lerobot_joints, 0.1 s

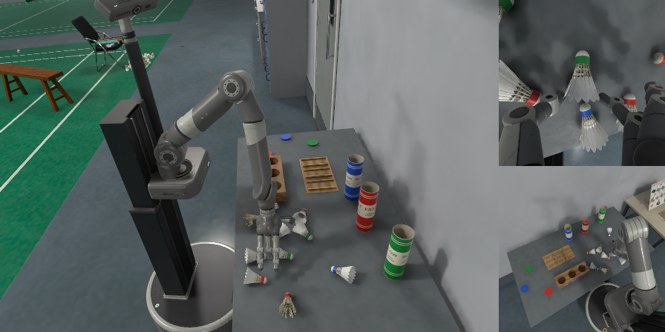R joints -6 45 -25 128 53 8 25, 461 -182 42, 7 -22 -97, -6 -97 21, 59, tips 0 -43 176, 30 113 166, 0 39 178, -30 113 166. Torso joints 777. Base. Camera 580 -1069 1133, -16 79 -59, 99 12 -9
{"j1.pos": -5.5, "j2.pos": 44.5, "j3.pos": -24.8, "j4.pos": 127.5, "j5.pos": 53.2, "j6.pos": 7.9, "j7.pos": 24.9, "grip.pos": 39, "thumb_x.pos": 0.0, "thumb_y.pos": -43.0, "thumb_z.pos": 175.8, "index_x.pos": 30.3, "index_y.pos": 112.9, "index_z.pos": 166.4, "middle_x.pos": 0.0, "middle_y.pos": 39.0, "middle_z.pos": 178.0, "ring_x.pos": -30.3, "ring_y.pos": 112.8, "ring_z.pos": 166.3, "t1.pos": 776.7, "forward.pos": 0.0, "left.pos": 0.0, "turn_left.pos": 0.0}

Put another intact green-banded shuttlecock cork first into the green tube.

{"j1.pos": -6.2, "j2.pos": 44.3, "j3.pos": -25.5, "j4.pos": 127.7, "j5.pos": 52.8, "j6.pos": 8.4, "j7.pos": 25.1, "grip.pos": 29, "thumb_x.pos": 0.0, "thumb_y.pos": -38.8, "thumb_z.pos": 175.3, "index_x.pos": 30.3, "index_y.pos": 107.4, "index_z.pos": 169.5, "middle_x.pos": 0.0, "middle_y.pos": 32.3, "middle_z.pos": 177.0, "ring_x.pos": -30.3, "ring_y.pos": 106.8, "ring_z.pos": 169.8, "t1.pos": 776.7, "forward.pos": 0.2, "left.pos": 0.0, "turn_left.pos": 0.0}
